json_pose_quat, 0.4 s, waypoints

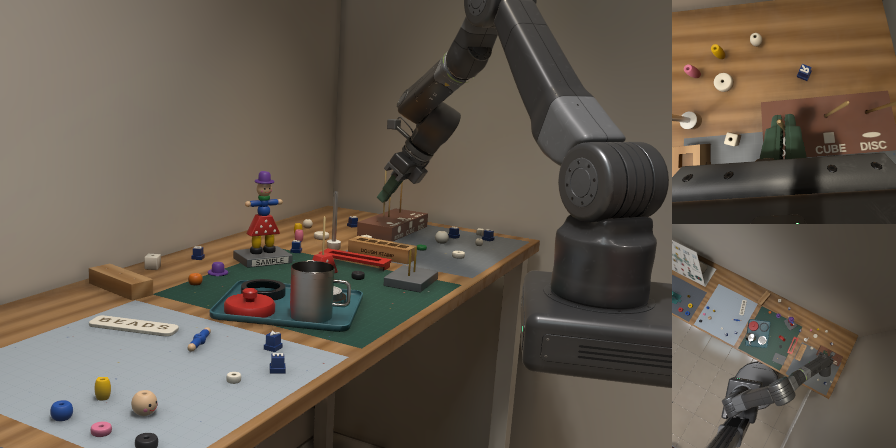R 486 -575 97, 53 -18 -83, -32 -95 0, 3. Base. Camera 222 1256 458, 20 -95 -23, -98 -21 4
{"arm": {"position": [0.486, -0.575, 0.097], "rotation": [0.048, 0.943, -0.156, 0.290], "gripper": 0.003}, "base": [0.000, 0.000, 0.000]}

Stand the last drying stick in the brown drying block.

{"arm": {"position": [0.503, -0.581, 0.085], "rotation": [0.050, 0.942, -0.156, 0.294], "gripper": 0.000}}
